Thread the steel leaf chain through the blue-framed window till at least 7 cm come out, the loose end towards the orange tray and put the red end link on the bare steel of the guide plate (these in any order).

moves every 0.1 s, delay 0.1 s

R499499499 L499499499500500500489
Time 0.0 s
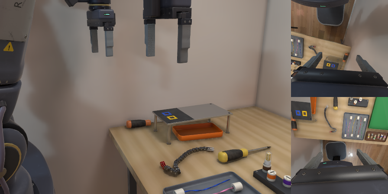C517 R507525391500600500551500414110e468463323 L462529453500600500449500586110e385463439

R499499498 L501502497500502500500
R500500497 L505505494500505500479
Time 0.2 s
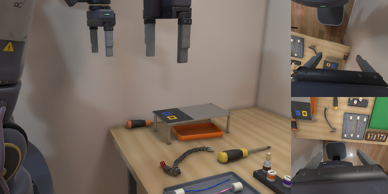C517 R507525391500600500551500414110e468463323 L462529453500600500449500586110e385463439

R501500494 L512511489500510500500
R502500491 L519518483500516500477
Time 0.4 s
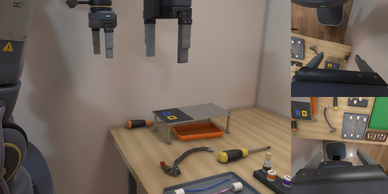C517 R507525390500600500552500414110e468463323 L464531452500600500453500588094e386463439

R502499488 L525525477500522500500
R503499485 L530531473500526500489
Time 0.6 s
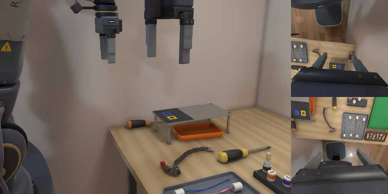C517 R508525388500600500551500414110e467463322 L469536448500600500465500594079e391463440

R504499484 L534536469500530499500
R504499483 L538540467500533499490
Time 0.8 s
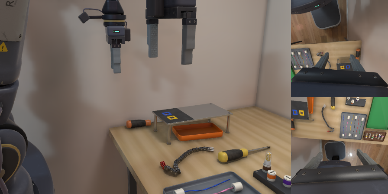C517 R509525385500600500551500414110e467463320 L476543442499600500485500599068e398464441

R503499483 L539543466500535499500
R504500482 L540547465500536500489
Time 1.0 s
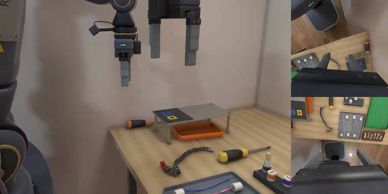C517 R510525382500600500552500414110e466463318 L484552435500600500510500600057e408466441

R504500482 L538549467500536499500
R503499484 L535548470500535499490
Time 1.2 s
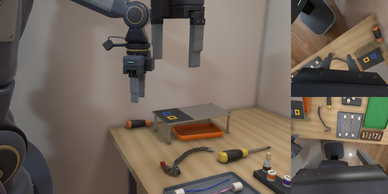C517 R511525378500600500552500414110e465463316 L493562428499600500536500593046e420471441

R502498486 L531549472500534499500
R502500488 L527548477500531499500
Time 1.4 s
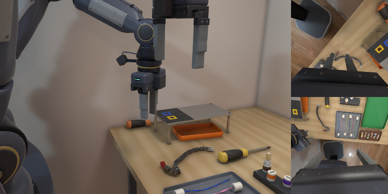C517 R512525375500600500552500414110e464462314 L500573422499600500559500581036e431476441

R502500491 L521545483500528499500
R501499494 L514539489500523499500
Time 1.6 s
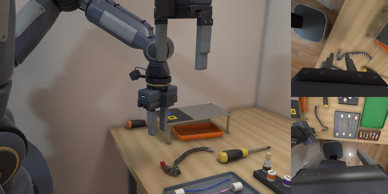C517 R513525372500600500551500414110e463462312 L506583417499600500575501566036e441483440

L508531493499518499500
L503522497499512499500
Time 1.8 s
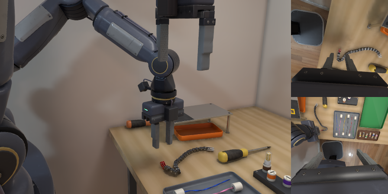C517 R513525371500600500552500414110e463462312 L509591415499600500585501553036e446489439

R498499500 L500511500500506499500
L499504500
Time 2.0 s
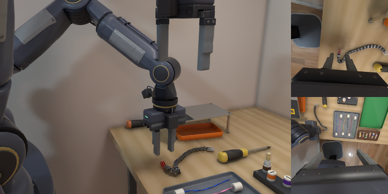C517 R513525371500600500551500414110e463462311 L509595415500600499588501547036e449492440

hold
L499499500500500500500
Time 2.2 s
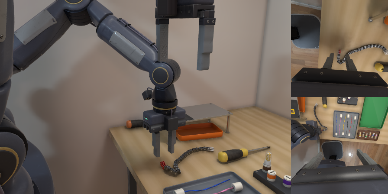C517 R513525371500600500551500414110e463462311 L509596414500600500589500546036e449493440

R499500500
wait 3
R498498500 L498499500
hold
